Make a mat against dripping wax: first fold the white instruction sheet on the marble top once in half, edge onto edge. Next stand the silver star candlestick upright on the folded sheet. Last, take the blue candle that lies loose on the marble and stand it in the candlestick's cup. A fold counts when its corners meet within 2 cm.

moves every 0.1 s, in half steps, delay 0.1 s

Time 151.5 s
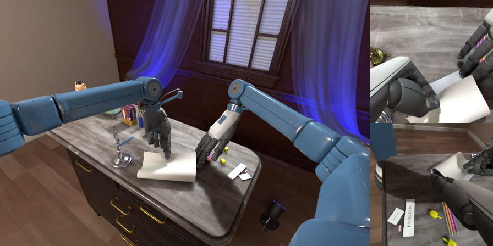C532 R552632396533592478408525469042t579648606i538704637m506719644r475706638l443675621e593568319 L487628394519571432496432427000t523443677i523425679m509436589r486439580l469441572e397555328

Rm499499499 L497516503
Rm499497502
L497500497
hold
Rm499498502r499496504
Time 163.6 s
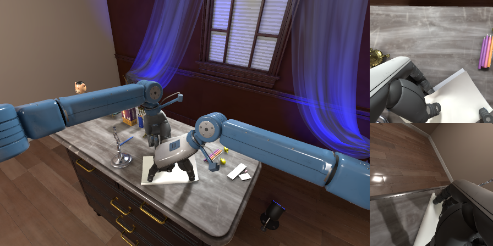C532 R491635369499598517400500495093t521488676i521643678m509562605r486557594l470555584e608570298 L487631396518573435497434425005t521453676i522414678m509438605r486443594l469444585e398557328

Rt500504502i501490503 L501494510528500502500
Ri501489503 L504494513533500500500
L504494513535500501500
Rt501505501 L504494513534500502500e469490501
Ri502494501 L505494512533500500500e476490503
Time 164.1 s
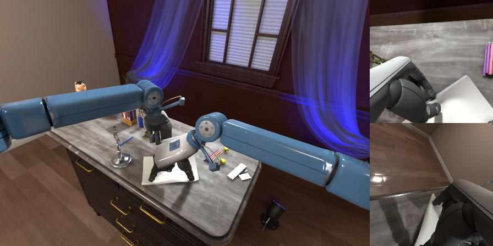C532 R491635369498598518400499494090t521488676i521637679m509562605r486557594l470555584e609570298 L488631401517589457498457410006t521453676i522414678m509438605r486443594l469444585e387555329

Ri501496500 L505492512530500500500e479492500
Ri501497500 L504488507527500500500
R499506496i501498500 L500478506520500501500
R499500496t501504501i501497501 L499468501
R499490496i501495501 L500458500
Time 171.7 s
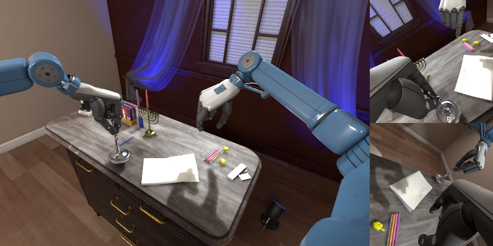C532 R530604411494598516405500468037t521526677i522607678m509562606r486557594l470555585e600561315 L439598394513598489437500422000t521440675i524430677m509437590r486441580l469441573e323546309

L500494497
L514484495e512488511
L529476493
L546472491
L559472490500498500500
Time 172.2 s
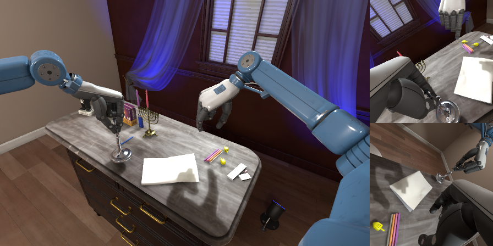C532 R530604411494599516405500468037t521526677i522607678m509562606r486557594l470555585e600561315 L443595393514598489437500422000t521440675i524430677m509436589r485440580l469440572e326543311

L570480488501494501500
L577488487500492500500
L581494486500490500500
L580496487501490499500e559494530
L581496486503490500500e561492529
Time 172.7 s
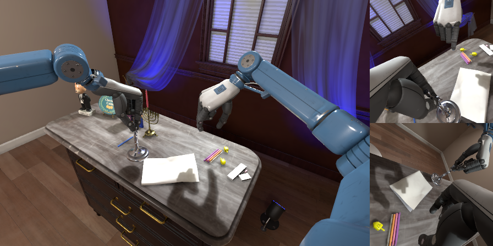C532 R530604411494599516405500468037t521526677i522607678m509562606r486557594l470555585e600561315 L462592391514598489442499418000t521440675i524430677m509436589r485440580l469440572e339541319

L580496487503490500500e566494529
L581496486500490500500e571500528
L580498487501490499500e571502525
L576508486501490499500e571508522
L566522487503492500500e564514518
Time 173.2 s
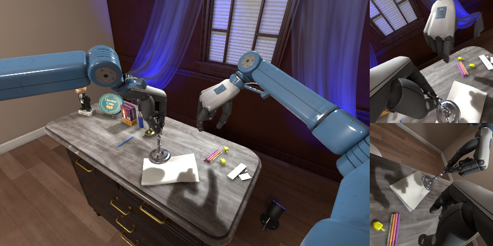C532 R530604411494599516405500468037t521526677i522607678m509562606r486557594l470555585e600561315 L484593389515598491450500414000t521440675i524430677m509436589r485440580l469440572e356539326

L540536491e543526509
L516542494501498499500e521528503
L500538497
L497528497
L497518497
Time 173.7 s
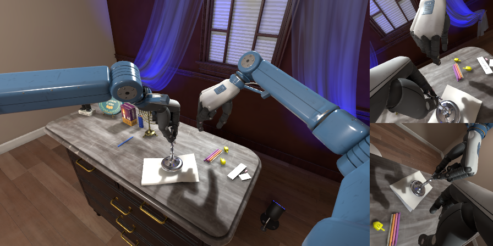C532 R530604411494599516405500468037t521526677i522607678m509562606r486557594l470555585e600561315 L492603388515599492453500412000t521440675i524430677m509436589r485440580l469440572e362545327

L499510496
L497502497
L497498497
hold
hold
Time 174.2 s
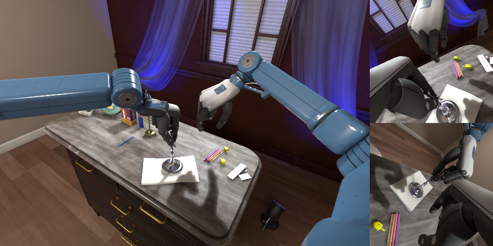C532 R530604411494598516405500468037t521526677i522607678m509562606r486557594l470555585e600561315 L492605388515599492453500412000t521440675i524430677m509436589r485440580l469440572e361546327

hold
hold
L499500496
L497502497
L499504499
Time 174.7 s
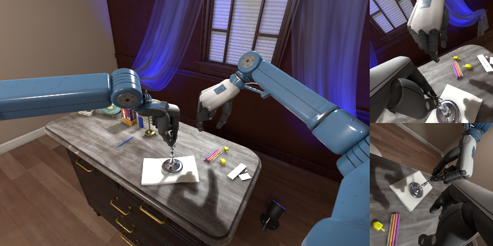C532 R530604411494598516405500468037t521526677i522607678m509562606r486557594l470555585e600561315 L492606388515599492453500412000t521440675i524430677m509436589r485440580l469440572e361546326

L499504499
L499496496
hold
hold
hold
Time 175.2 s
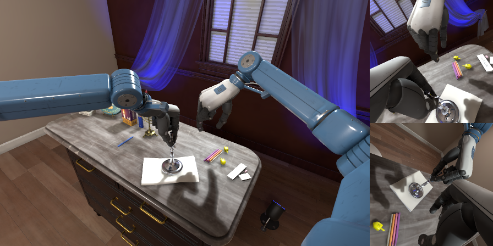C532 R530604411494598516405500468037t521526677i522607678m509562606r486557594l470555585e600561315 L492606388515599492453500412000t521440675i524431677m509436589r485440580l469440572e361547326

Lt504487496i502511496r500499499
hold
Lt502493498i501506498
Lt499500500i500501500r500501500
L499498499i500500499
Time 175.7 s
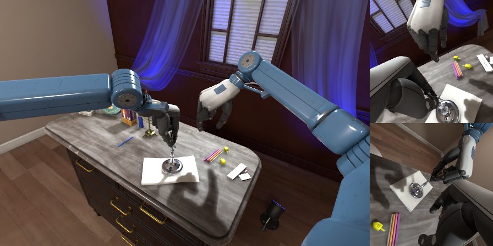C532 R530604411494598516405500468037t521526677i522607678m509562606r486557594l470555585e600561315 L492606388515599492453500412000t521441675i524429677m509436589r486439580l469440572e361547326

Lt500501499i500500499
Li500500499
Lt501501500i500499500
Lt500505500i499494500m500500501r500500501l500500501
Lt500511501i498487501m500500503r500501502l500501502
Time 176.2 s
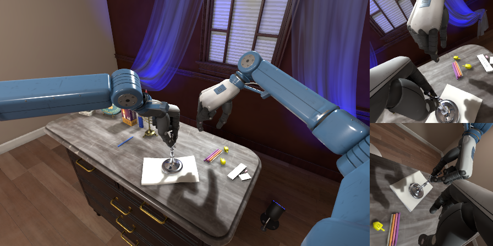C532 R530604411494598516405500468037t521526677i522607678m509562606r486557594l470555585e600561315 L492606388515599492453500412000t521444675i524427677m509435590r486440580l469441573e362547326

Lt500515500i498483501m500504507r500502509l501503507
Lt500514501i498484502m500503511r500502507l500502504
Lt500508501i499490501l501502507
Lt501502501m500499506r500500503l501501506
Lm500500503r500500503
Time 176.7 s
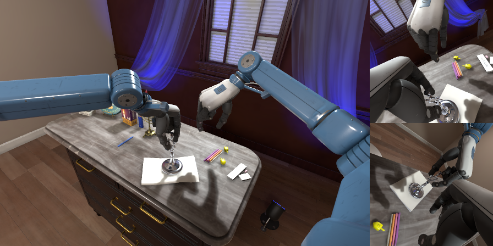C532 R530604411494598516405500468037t521526677i522607678m509562606r486557594l470555585e600561315 L492606388515599492453500412016t521460677i522407678m509438602r486443588l469444581e362547326

Lm500500503r500500503
Lm500500503r500500503l501500501
Lr500500503
hold
hold
L497488497
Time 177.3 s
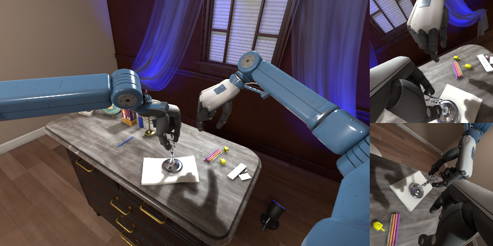C532 R530604411494598516405500468037t521526677i522607678m509562606r486557594l470555585e600561315 L492606388515599492453500412015t521459677i522407678m509438605r486443593l470444584e362547326

L497476497
L497460497
L500448497
L500440497
L500438497e507466505
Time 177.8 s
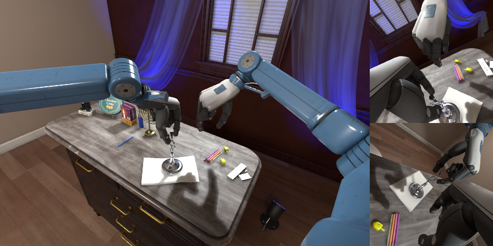C532 R530604411494598516405500468037t521526677i522607678m509562606r486557594l470555585e600561315 L492596388515599492453500412015t521459677i522407678m509438605r486443593l470444584e361542327

L497440497
L491444502500498500500
L465460518499486501500
L437474538498472504500
L427484541498468504500
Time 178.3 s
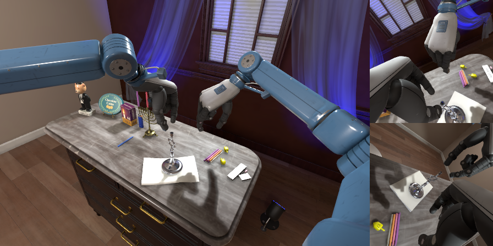C532 R530604411494598516405500468037t521526677i522607678m509562606r486557594l470555585e600561315 L486584392515599493462499408015t521459677i522407678m509438605r486443593l470444584e359534327

L439486534498474504500e486480496
L465490518500486503500e497484500
Re491508508 L488494505e507496502
hold
hold
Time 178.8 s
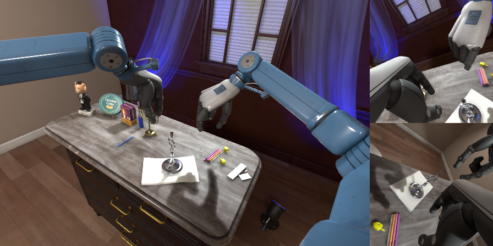C532 R530604411494598516405500469037t521526677i522607678m509562606r486557594l470555585e600561315 L478583397514599494473498404015t521459677i522407678m509438605r486443593l470444584e356531326

Li500499500
Lt500506502i499491502
Lt499523503i498473503
Lt500539502i499461501
Lt500543498i500461497
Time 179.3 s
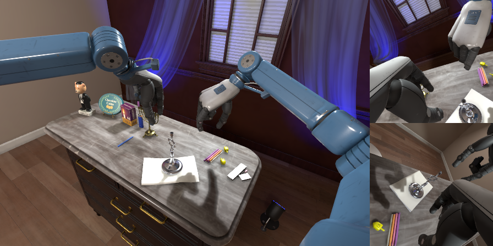C532 R530604411494598516405500468037t521526677i522607678m509562606r486557594l470555585e599561315 L477583397514599494473498404051t521481680i520380682m509438605r486443593l470444584e356531326

Lt501531496i501470494
Lt500519496
Li501493498
hold
Li500499500
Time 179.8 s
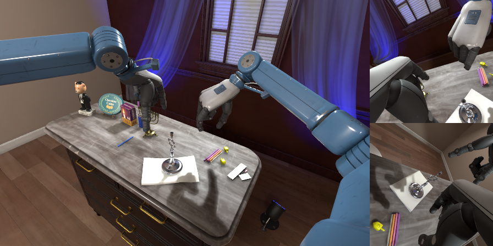C532 R530604411494598516405500468037t521526677i522607678m509562606r486557594l470555585e599561315 L477583397514599494473498404099t521515675i522351676m509438605r486443593l470444584e356531326

L496498498500498500500t500495501i500502501
L489506502500492500500t500491501i500506502
L480516510500484503500t500489501i500508502
L471526515500476503500t500489500i500510501
L467532517500472503500t500490500i500510500
L461536519498468504500t500489500i500509500
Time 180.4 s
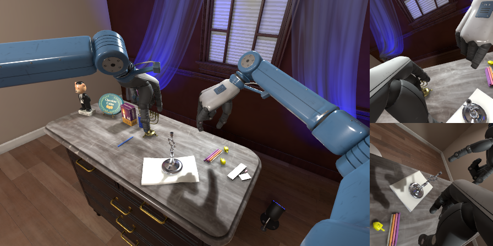C532 R530604411494598516405500468037t521526677i522607678m509562606r486557594l470555585e599561315 L473587400513599496486498401079t521501677i522363678m509438605r486443593l470444584e356533326

L458538522500466506500t500489500i500509500
L458540525500466506500t500489500i500510500
L458542525500464506500t500489500i500511500e521510505
L458540525500464506500t500490499i499511500
L456540523500464506500t500491495i500511499
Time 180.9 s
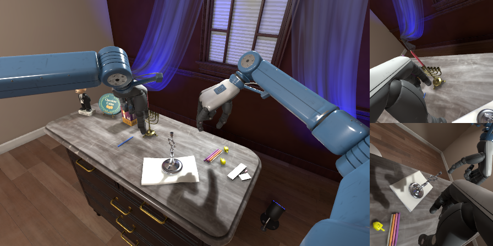C532 R530604411494598516405500468037t521526677i522607678m509562606r486557594l470555585e599561315 L462598407511599498518496402055t521484677i522379678m509438605r486443593l470444584e358536327

L456540523500464506500t500491488i500511492
L455542524498464507500t501491484i501511486
L456540526498464507500t500496491i501509482
L458540525501464507500t501497492i502508486
L458540525501464507500t501495493i502509492e542518508
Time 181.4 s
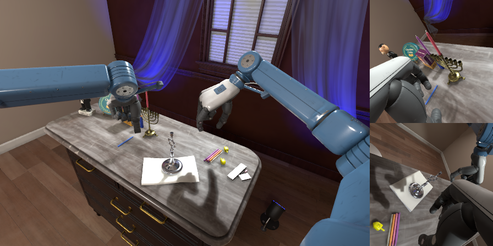C532 R530604411494598516405500468037t521526677i522607678m509562606r486557594l470555585e599561315 L452608413507600499546496411033t522471661i522396664m509438605r486443593l470444584e362541327

L458542525500466506500t502492494i502510498e541518506
L458540525500466506500t501490497i501510500
L458540525500464506500t501492499i500505500
L462536521500468506500i500505500
L466530519500472506500
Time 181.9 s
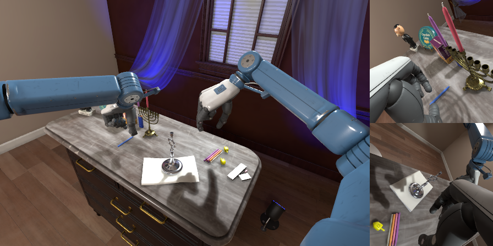C532 R530604411494598516405500468037t521526677i522607678m509562606r486557594l470555585e600561315 L440620421503600500572498431015t524461655i525410657m509438605r486443593l470444584e370546328

L472522514501478504500t500499500
L480518510501482504500t500498500
L487510504t500497500
Lt500501500
Lt500499499i500503499m500500499r500500499
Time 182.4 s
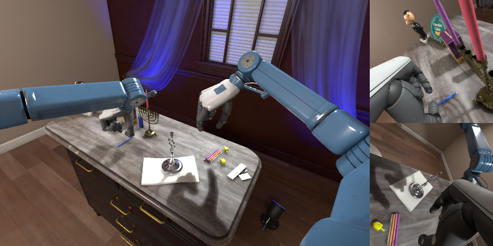C532 R530604411494598516405500468037t521526677i522607678m509562606r486557594l470555585e600561315 L434626425500600499584500445010t524457655i525412657m509438605r486443593l470444584e377550329

Lt500499500i500501500m499500500r500500501
Lr500500501
Lt500498500i500499500m500500501r500500501
L499510499
L497532497
L497544497e523524498
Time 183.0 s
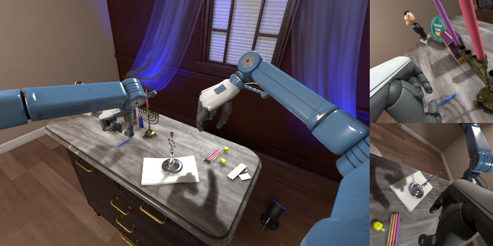C532 R530604411494598516405500468037t521526677i522607678m509562606r486557594l470555585e600561315 L434628425500600500584500445008t524455654i525413657m509439605r486443594l470444584e378552329

L497540497e520520498
L497524497e518514500
L499510496
hold
hold
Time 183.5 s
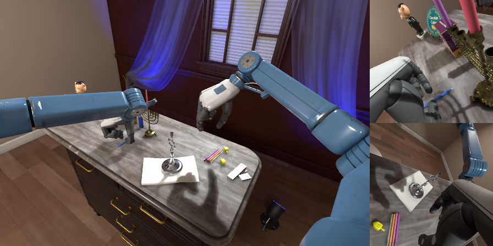C532 R530604411494598516405500468037t521526677i522607678m509562606r486557594l470555585e600561315 L434636425500600500584500445008t524455654i525412657m509439605r486443594l470444584e379554328

hold
L499498499
L499502499
L499506499
L499506499
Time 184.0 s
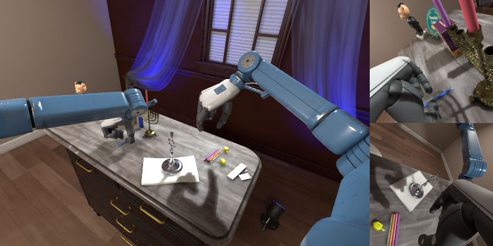C532 R530604411494598516405500468037t521526677i522607678m509562606r486557594l470555585e599561315 L434637425500600500584500445008t524455654i525412657m509439605r486443594l470444584e379555328

L499506499
L499506496
L499506496
L497504497
L499506499
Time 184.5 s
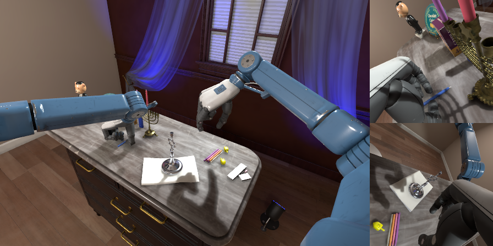C532 R530604411494598516405500468037t521526677i522607678m509562606r486557594l470555585e599561315 L434639425500600500584500445008t524455654i525412657m509439605r486443594l470444584e380556328

L499506499
L499506496
L499496496
hold
hold
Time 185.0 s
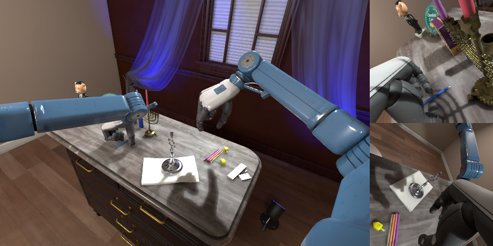C532 R530604411494598516405500468037t521526677i522607678m509562606r486557594l470555585e599561315 L434639425500600500584500445008t524455654i525412656m509439605r486443594l470444584e380556328

hold
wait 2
Lt500497500i500503500
Lt500496500i500505500
Lt500496500
Lt500497500i501505500
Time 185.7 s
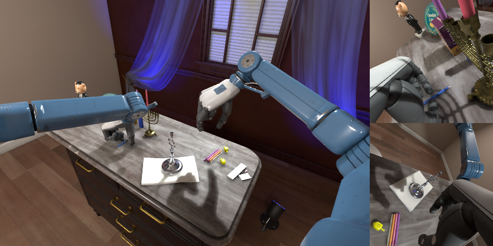C532 R530604411494598516405500468037t521526677i522607678m509562606r486557594l470555585e600561315 L434639425500600500584500445003t524452654i525416656m509439605r486443594l470444584e380556328

Lt500497500i501505500
Lt500497500i501505500
Lt500497500i500505500
Lt500497500i500505500
Lt500496500i500505500
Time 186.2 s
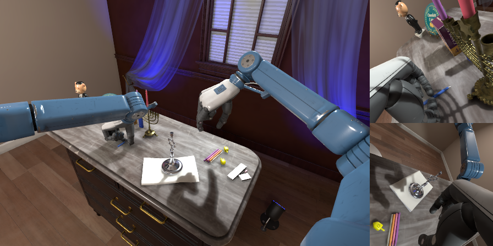C532 R530604411494598516405500468037t521526677i522607678m509562606r486557594l470555585e600561315 L434639425500600500584500445000t524447654i526423657m509439605r486443594l470444584e380556328

Lt500496500
Lt500500499i500501499
Lt501498498i501503498m500499497r500500497l500500498
Lt501497498m500501495r500500496l500500496
Li501504498m500500495r500500496l501500496
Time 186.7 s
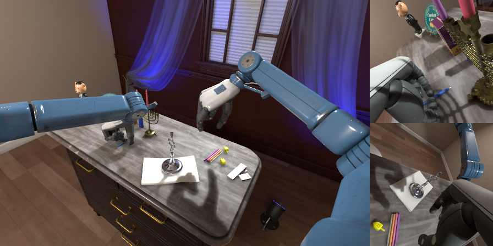C532 R530604411494598516405500468037t521526677i522607678m509562606r486557594l470555585e599561315 L434639425500600500584500445000t525447654i527424657m509438603r486443592l470444582e380556328

Lm500500495r500500496l501499496
L497494497m500500495r500500496l501499497
L497486497m500500496r500500496l500499497
L499480499m500500496r500499496l500499497
L500478497
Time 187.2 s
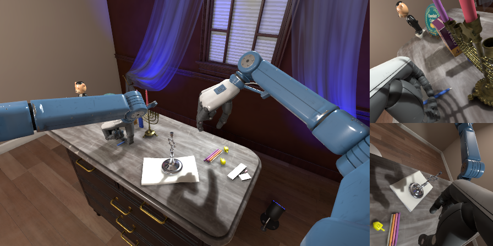C532 R530604411494598516405500468037t521526677i522607678m509562606r486557594l470555585e599561315 L434637425500600500584500445000t525446654i527425656m509438595r486443586l470443577e379555328

L500478497m500499497r499499497l500499497
L499474496
L497478497m500499498r499498498
hold
hold
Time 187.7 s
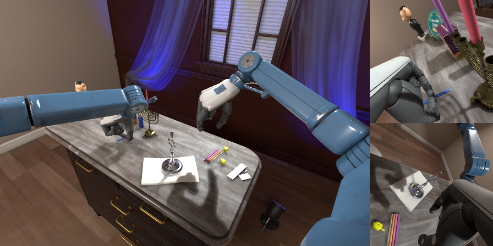C532 R530604411494598516405500468037t521526677i522607678m509562606r486557594l470555585e599561315 L434633425500600500584500445000t525446654i527425656m509437592r486441582l469442574e378553328

hold
hold
L500470497t501492497i501507497m500500501l500500501
L502444496500500497500t501487493i502512493
L508424490500504492500t502483491i503515490m500500499r500499499l501500500e481464503
L515428484502510485500m500499498r500499498l501499499
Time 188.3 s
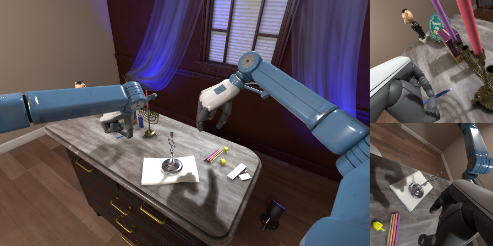C532 R530604411494598516405500468037t521526677i522607678m509562606r486557594l470555585e599561315 L434626425501600500583499445000t525446654i526425657m509437592r485440582l469442575e375549329

L527436479504514478500t502483491i503516490l500499498
L534452472505518469500m500499498r500499498
L540458470505520466500
L540460470503522465500
L541460471505522463500e447516483
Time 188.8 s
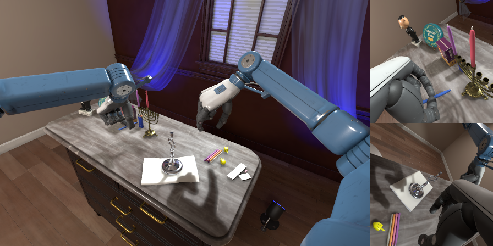C532 R530604411494598516405500468037t521526677i522607678m509562606r486557594l470555585e600561315 L443613420521598503574486434000t524445654i529425657m509436590r486439580l469441573e362547327

L541462471505522463500
L541460471505520463500
L540460470505520463500
L539458468505522463500
L541456468506522465500
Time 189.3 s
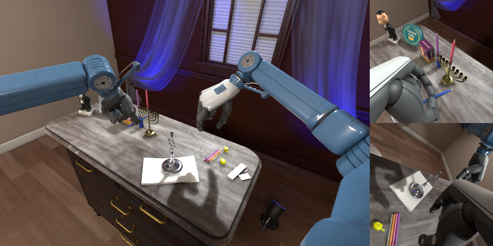C532 R530604411494598516405500468037t521526677i522607678m509562606r486557594l470555585e599561315 L457601412552585500551469420000t524445654i529425657m509436589r486439580l469441572e347554320

L541458468506520465500
L541458468505520463500e477536480
L541458468505522463500t503483491e480536480
L541456468506522462500
L541462468505522463500
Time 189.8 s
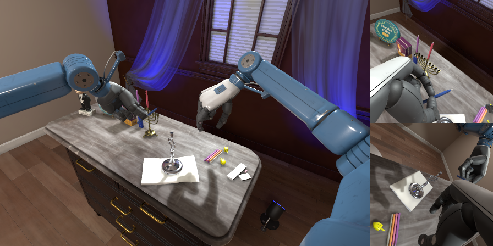C532 R530604411494598516405500468037t521526677i522607678m509562606r486557594l470555585e599561315 L470589404575566492524462411000t524445654i529425657m509436589r486439580l469441572e340562315

L543468470505520463500
L546476470506520465500
L546484470506520465500
L545488473505522463500
L545490473506520462500t504483491
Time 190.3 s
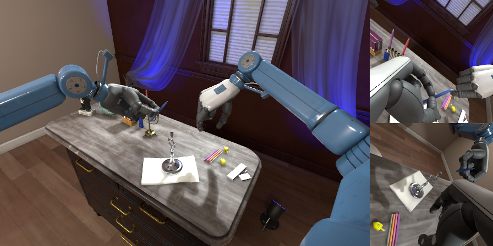C532 R530604411494598516405500468037t521526677i522607678m509562606r486557594l470555585e599561315 L482581396588542479495463407000t524445654i529425657m509436589r486439580l469441572e342576311

L547492474506520462500
L545494473505520463500
L541494477505518469500
L534498481503514473500
L525510486501508480500
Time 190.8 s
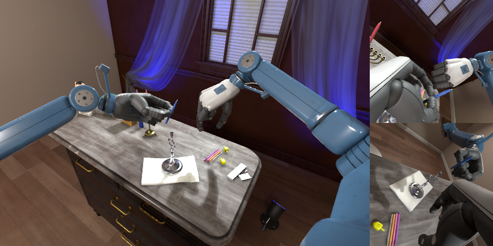C532 R530604411494598516405500468037t521526677i522607678m509562606r486557594l470555585e599561315 L494578389592517464469473409000t524445655i529425657m509436589r486439580l469441572e353592307

L515518489502504487500
L505512493502502493500
hold
hold
L499506496498500504500e500488508
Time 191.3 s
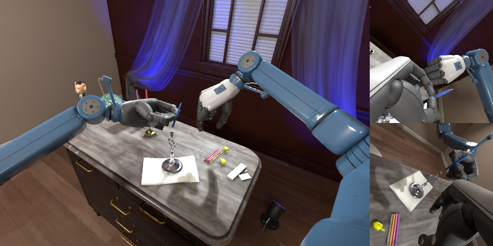C532 R530604411494598516405500468037t521526677i522607678m509562606r486557594l470555585e599561315 L497580388591510461464477410000t524445655i529425657m509436589r486439580l469441572e357597304

L499512496497500508500t505483491
L497512497497498511500
L497510497498498510500
L499508496498500507500
L499506496498500507500
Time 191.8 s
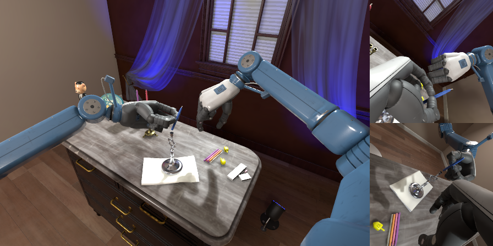C532 R530604411494598516405500468037t521526677i522607678m509562606r486557594l470555585e599561315 L497584388591515461466472410000t525445655i529425657m509436589r486439580l469441572e354593306

hold
hold
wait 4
L499496496
hold
hold
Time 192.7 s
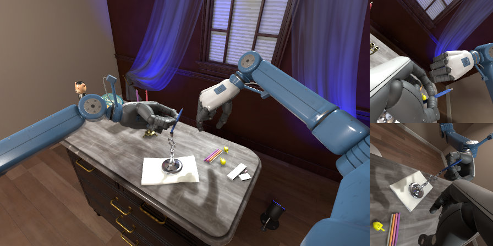C532 R530604411494598516405500468037t521526677i522607678m509562606r486557594l470555585e599561315 L497585387590517461467471410000t525445655i529425657m509436589r486439580l469441572e354592307

Lt506482490i501516490
hold
L496500498
L496502498503502500500
L496502498
